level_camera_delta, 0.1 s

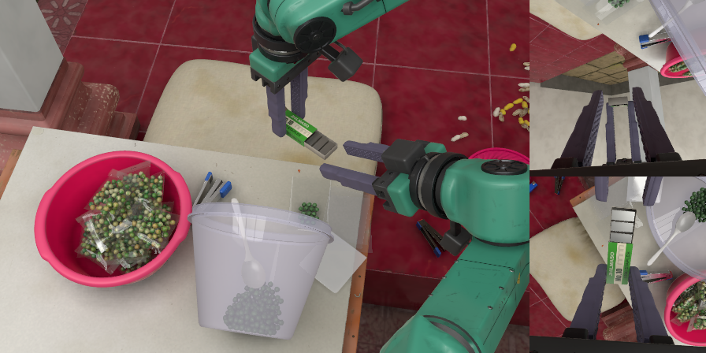R 5 620 464, 2 100 -2, -69 0 -72, 26. L 71 626 400, -60 56 57, -69 1 -72, 35. Camera 1198, -4 85 52, 100 4 0

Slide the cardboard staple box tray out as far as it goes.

R500500500501492501497 L511487490
